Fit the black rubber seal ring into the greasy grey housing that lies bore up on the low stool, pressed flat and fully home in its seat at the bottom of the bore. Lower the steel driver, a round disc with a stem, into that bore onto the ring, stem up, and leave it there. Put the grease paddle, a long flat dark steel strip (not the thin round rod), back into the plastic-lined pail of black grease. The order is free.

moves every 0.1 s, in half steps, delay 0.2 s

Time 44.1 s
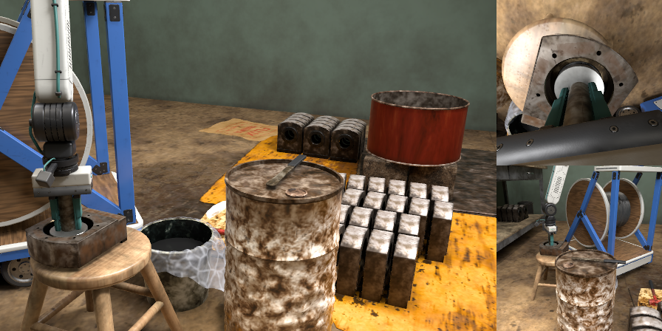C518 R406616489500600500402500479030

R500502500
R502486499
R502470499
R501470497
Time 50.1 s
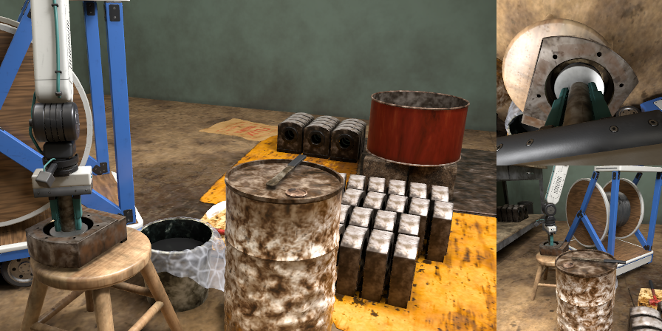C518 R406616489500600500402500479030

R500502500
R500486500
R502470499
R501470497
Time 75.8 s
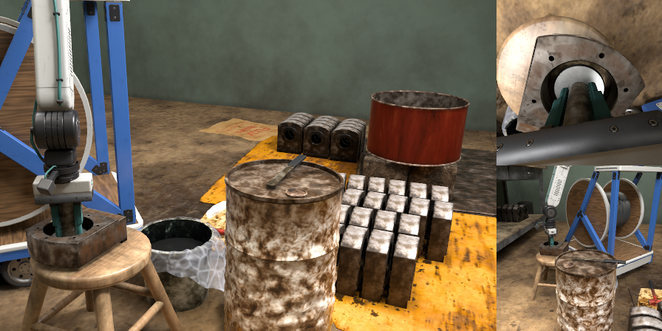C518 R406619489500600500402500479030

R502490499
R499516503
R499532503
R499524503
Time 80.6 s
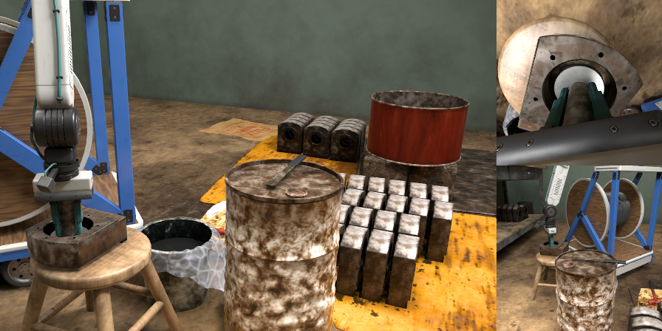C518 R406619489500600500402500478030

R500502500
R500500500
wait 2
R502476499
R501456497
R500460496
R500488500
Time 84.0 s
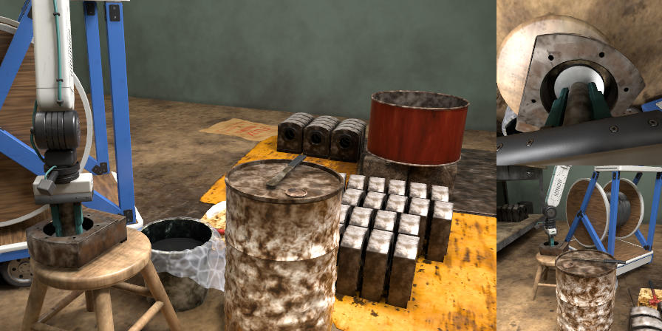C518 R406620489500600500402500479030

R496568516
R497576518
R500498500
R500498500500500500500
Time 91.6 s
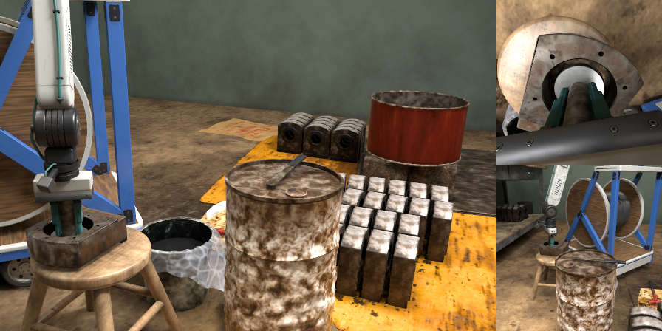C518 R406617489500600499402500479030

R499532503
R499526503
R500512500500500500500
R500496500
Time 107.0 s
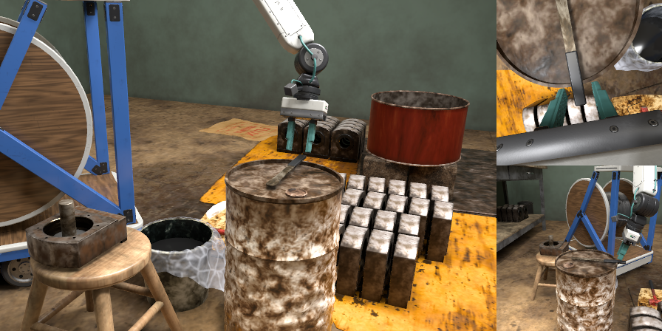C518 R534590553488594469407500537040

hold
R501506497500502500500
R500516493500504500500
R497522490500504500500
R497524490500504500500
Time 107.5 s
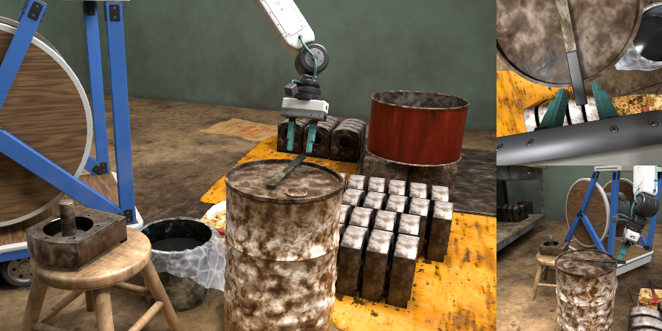C518 R534590552488594469408501538040

R499516494
hold
hold
R500500500500500500460
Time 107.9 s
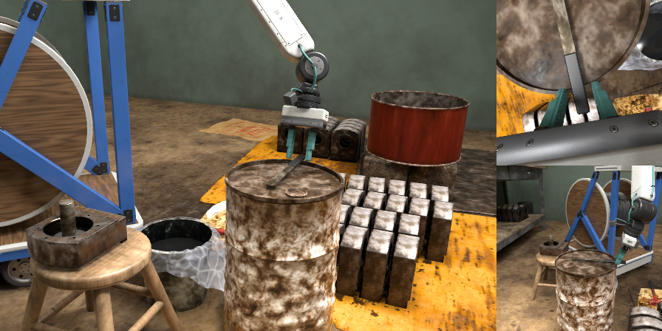C518 R534595551486594469409500541040

hold
hold
hold
hold
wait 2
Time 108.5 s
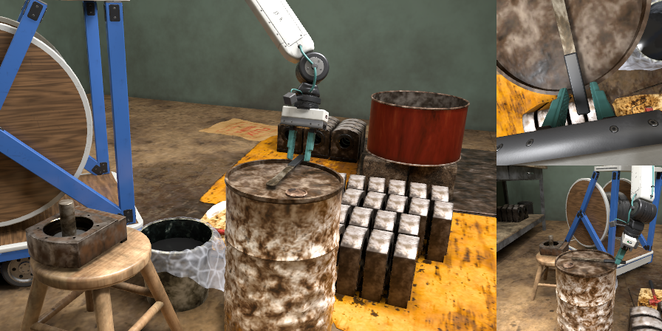C518 R534595551487594469409500541020

hold
R497482499502500499500
R491462501504500500500
R473446502513504499500
R450442506522508498500
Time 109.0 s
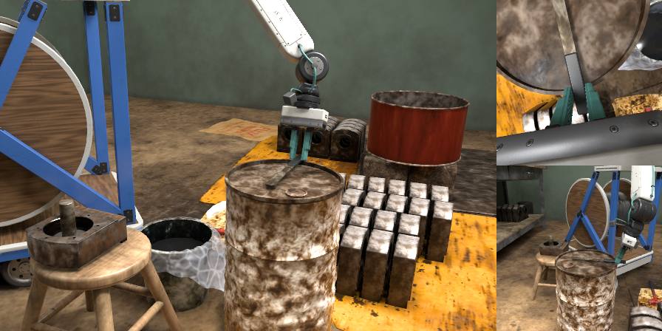C518 R533594551487594470409500541020

R436438506527510495500
R430442507530512496500
R427448511533514497500
R425456515532514495500
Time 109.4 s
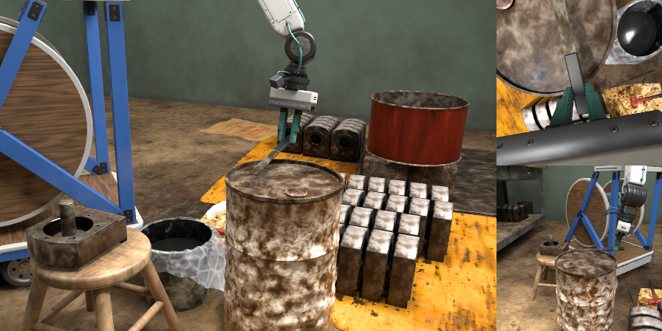C518 R524581551488598484411496545020

R422470521533512492500
R420488529532512490500
R422514537528510488500
R425536542523506484500
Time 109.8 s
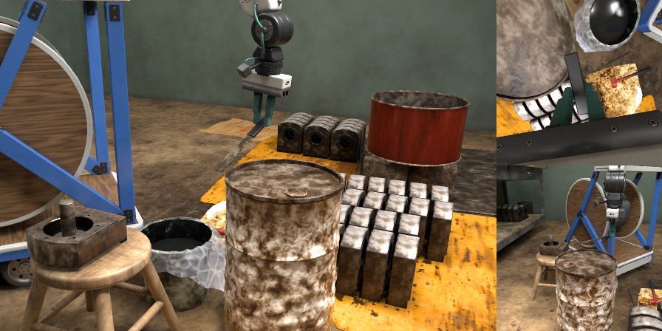C518 R507572555492599509415489552020

R433554547519502484500
R442562546514500485500
R444566547511500484500
R444566547511500484500
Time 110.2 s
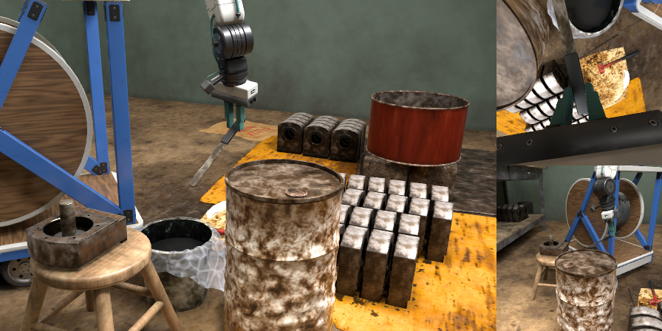C518 R491579564504596527416488554020

R447568548511498484500
R446566546510498482500
R449562544511498484500
R454556539510498485500
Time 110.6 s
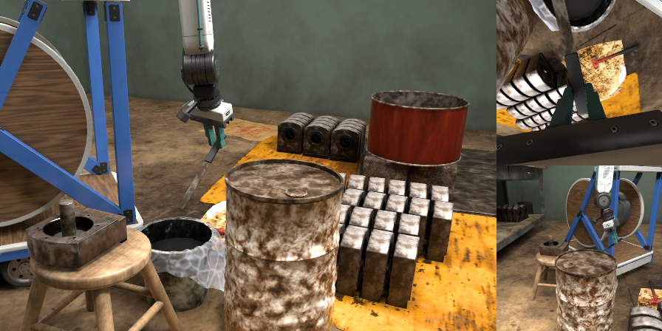C518 R480592573514593535415493553020

R465540530507498489500
R475526520505498492500
R489514509
hold
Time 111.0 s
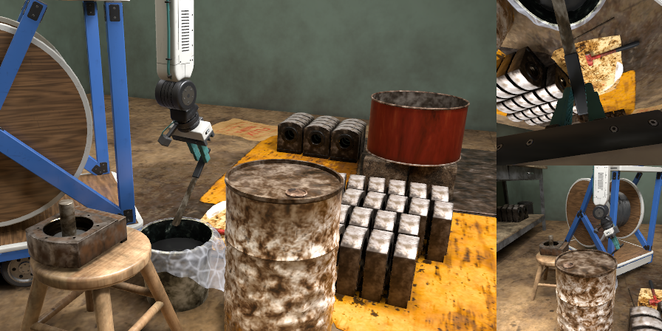C518 R469606582525587543414499551020

R500498500
hold
R500502500
R498518497
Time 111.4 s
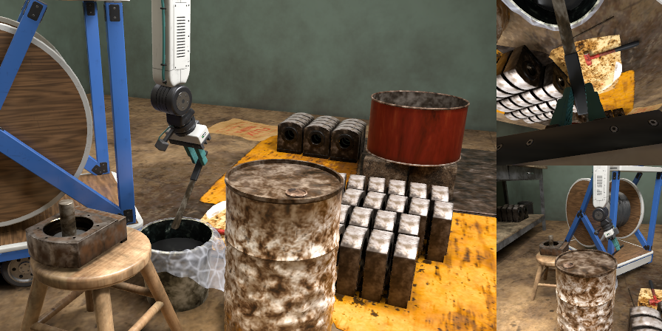C518 R468608584525586544414500550020

R494538494
R492558491
R493574488
R492580486
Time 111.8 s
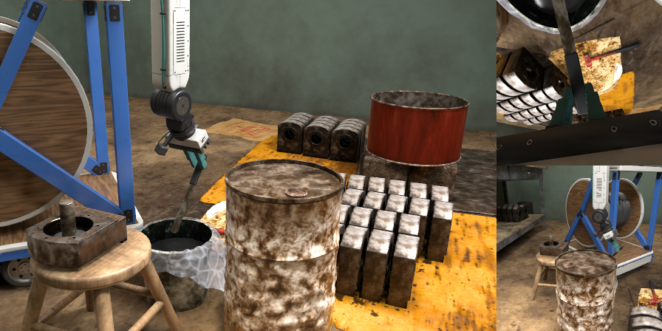C518 R467612583525586544414500550020

R492580486
R494582485
R494580485
R493568488
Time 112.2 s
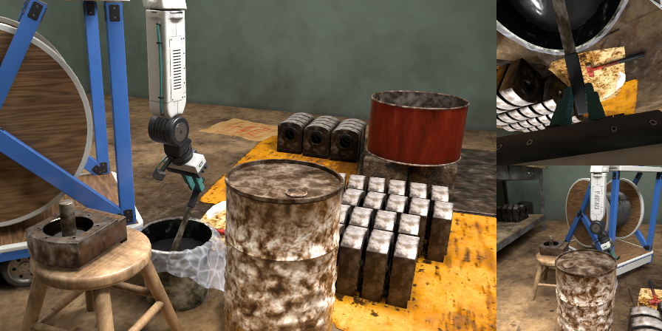C518 R465630580525586544413500550020

R494556490
R495544491
R496534493
R497526495
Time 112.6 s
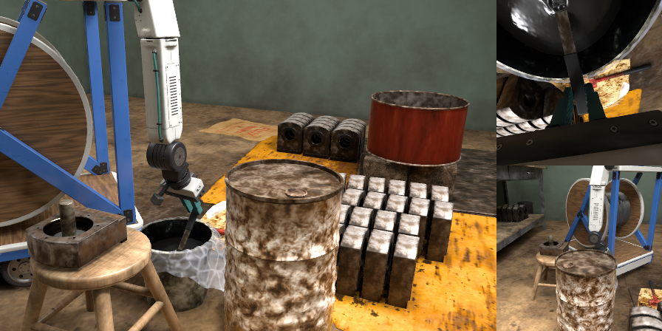C518 R464645577525586544413500550020

R497522495
R496512498
R499504498
hold
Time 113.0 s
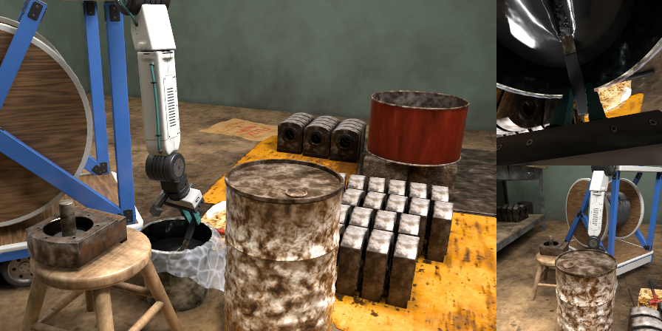C518 R463651576525586544414500550020

hold
R500498500
hold
hold
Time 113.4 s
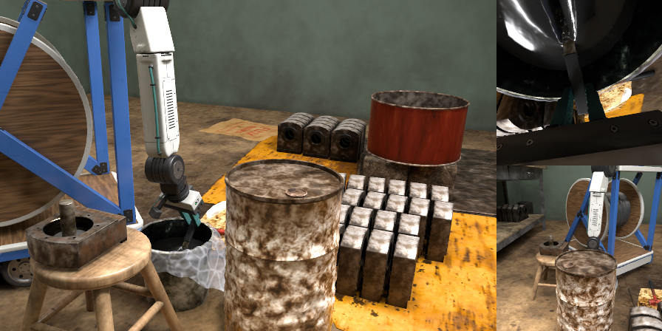C518 R463652576525586544414500550020

hold
R500500500500500500520
hold
hold
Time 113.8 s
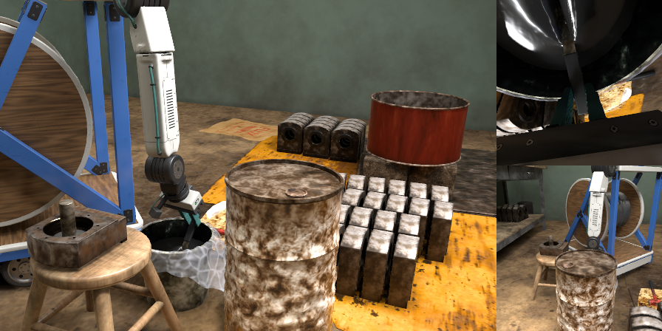C518 R463652576525586544414500550020

R500498500
hold
R497486495
R493468488
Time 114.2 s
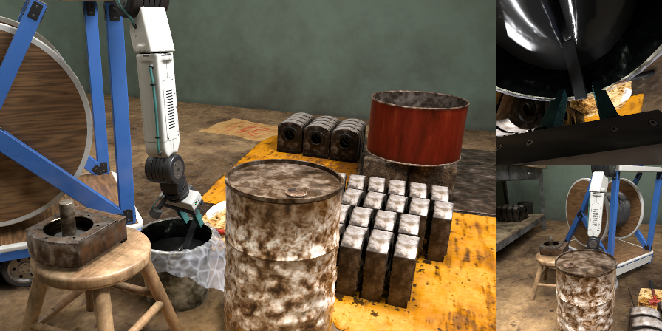C518 R463652576525586544414500550040

R490444480
R488424479
R489410481
R492402486
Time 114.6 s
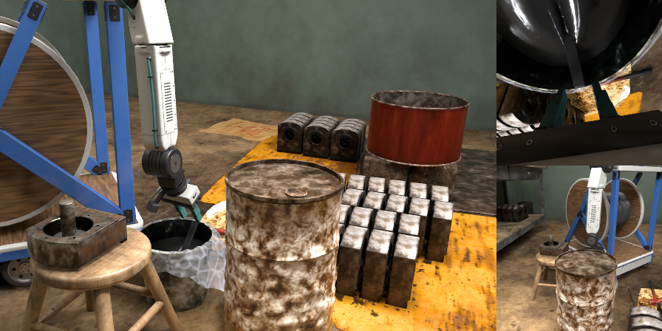C518 R462645573526586544414500550040

R495400491
R497400495
R498402497
R498410497
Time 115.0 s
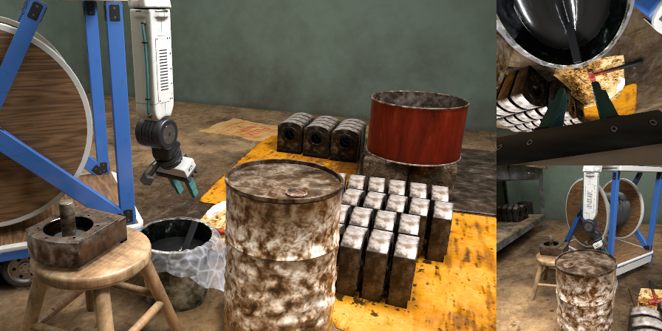C518 R460624570526586543414500550040

R499430498
R498452501
R498476501
R500492500
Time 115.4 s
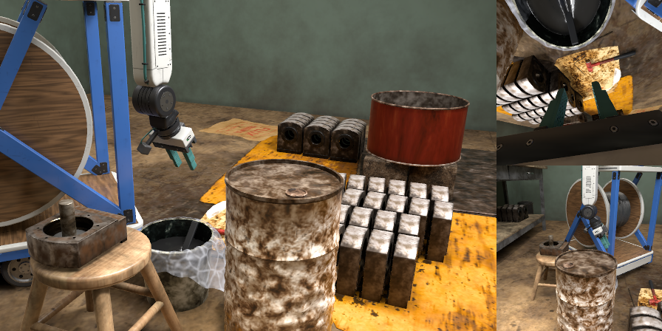C518 R459605569526586543414500550040

hold
hold
hold
hold
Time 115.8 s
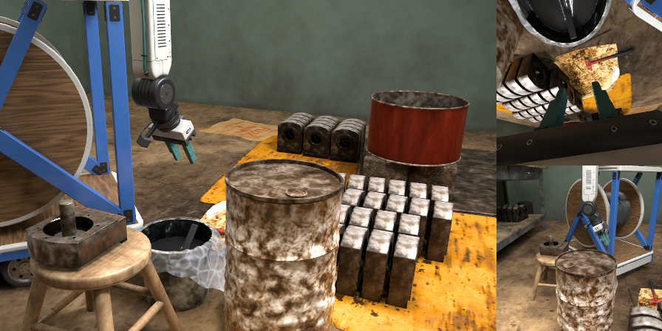C518 R459602569525586544414500550040

hold
hold
hold
hold
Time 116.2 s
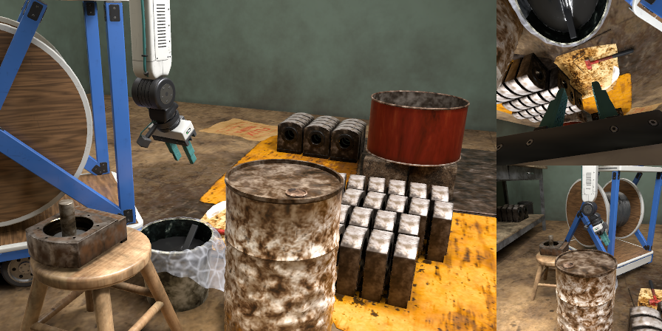C518 R459602569525586544414500550040

hold
hold
hold
hold
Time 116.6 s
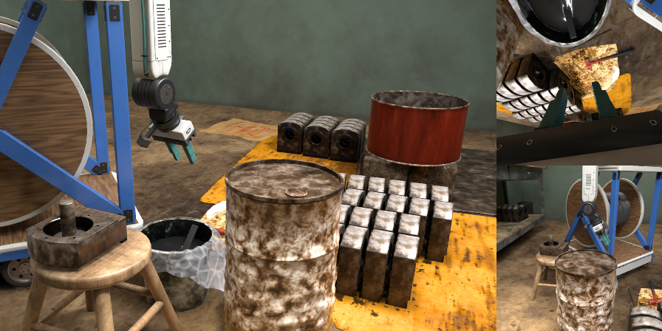C518 R459602569525586544414500550040

hold
hold
hold
hold
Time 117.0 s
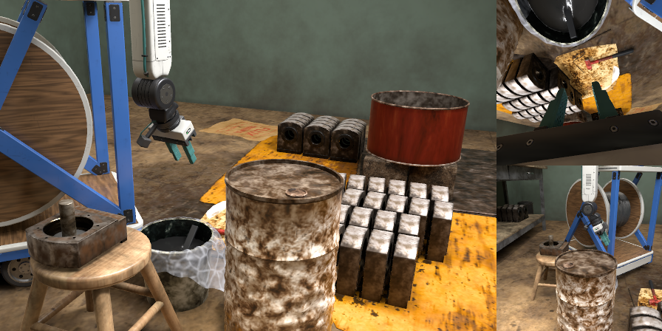C518 R459602569525586544414500550040

hold
hold
hold
hold
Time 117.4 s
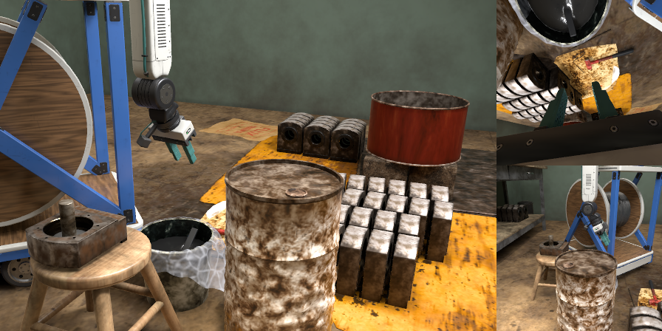C518 R459602569525586544414500550040

hold
hold
hold
hold
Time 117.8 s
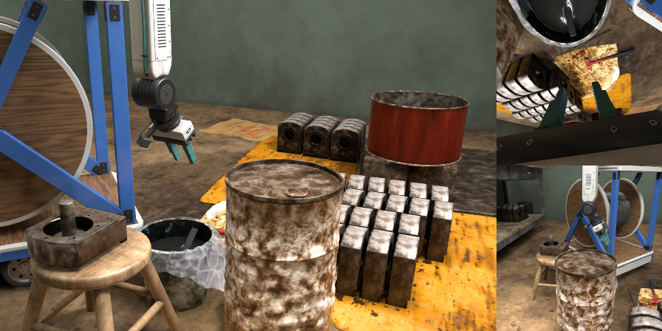C518 R459602569525586544414500550040

hold
hold
hold
hold
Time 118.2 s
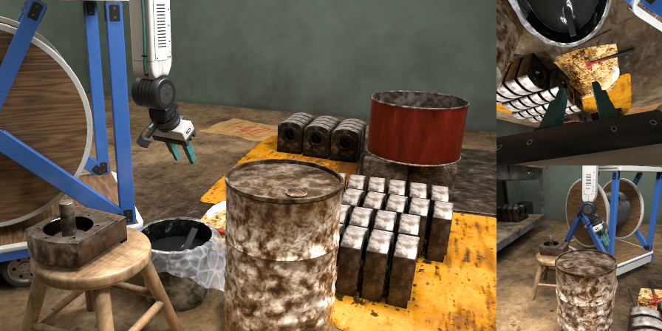C518 R459602569525586544414500550040

hold
hold
hold
hold
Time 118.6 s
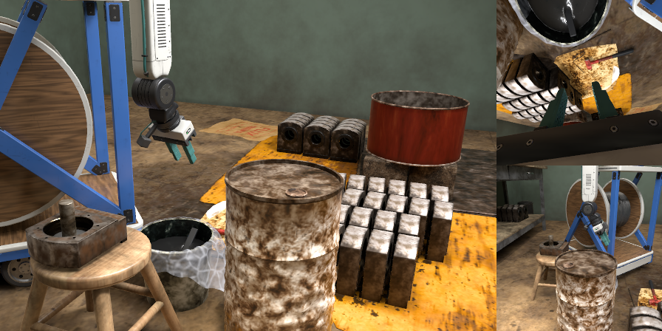C518 R459602569525586544414500550040

hold
hold
hold
hold
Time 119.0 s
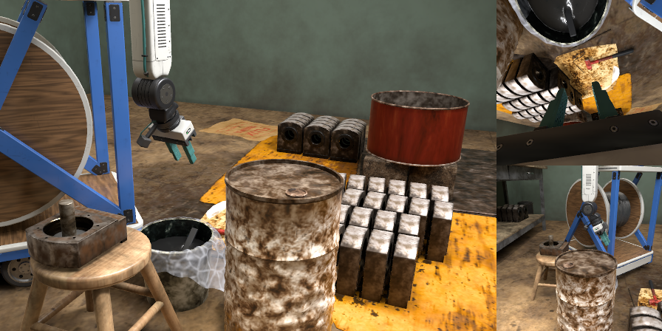C518 R459602569525586544414500550040

done
